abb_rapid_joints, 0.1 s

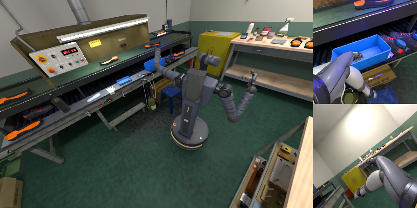R joints -3 28 36 134 66 -43 56, 474 -337 943, 68 74 -3, 69 -62 36, 96, tips 15 -12 123, 21 106 124, 4 106 125, -13 107 122, -28 104 102. L joints 9 100 6 61 81 -70 59, 439 779 932, 40 -16 -90, -21 -97 9, 96, tips 15 18 120, 21 -112 120, 4 -112 122, -13 -114 118, -28 -111 98. Torso joints 449. Base. Camera -874 -243 1592, 52 49 -70, 61 -79 -10
T_ROB_R: MoveAbsJ [-2.8,27.9,36.2,134.0,66.2,-42.7,55.9], vmax, fine, tool0;
T_ROB_R: g_MoveTo 96.0;
T_ROB_R: Set_thumb [14.9,-12.0,123.1];
T_ROB_R: Set_index [21.1,105.6,124.2];
T_ROB_R: Set_middle [3.9,106.3,125.3];
T_ROB_R: Set_ring [-12.6,106.7,121.6];
T_ROB_R: Set_little [-28.1,104.4,102.2];
T_ROB_L: MoveAbsJ [8.9,100.3,6.0,60.7,80.8,-70.0,58.5], vmax, fine, tool0;
T_ROB_L: g_MoveTo 96.0;
T_ROB_L: Set_thumb [15.0,18.1,119.6];
T_ROB_L: Set_index [20.9,-112.4,120.2];
T_ROB_L: Set_middle [4.0,-112.5,121.7];
T_ROB_L: Set_ring [-12.6,-113.8,117.7];
T_ROB_L: Set_little [-28.2,-110.6,97.9];
Set_torso [449.1];
Set_base [0.0,0.0,0.0];

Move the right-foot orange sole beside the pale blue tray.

T_ROB_R: MoveAbsJ [-2.8,27.9,36.2,133.9,66.2,-42.7,55.8], vmax, fine, tool0;
T_ROB_L: MoveAbsJ [8.6,100.4,6.1,60.6,80.9,-69.9,58.5], vmax, fine, tool0;
T_ROB_L: Set_thumb [15.0,18.4,119.5];
T_ROB_L: Set_index [20.8,-112.6,120.2];
T_ROB_L: Set_middle [4.0,-111.9,122.1];
T_ROB_L: Set_little [-27.9,-111.2,97.5];
Set_base [42.7,0.0,0.0];
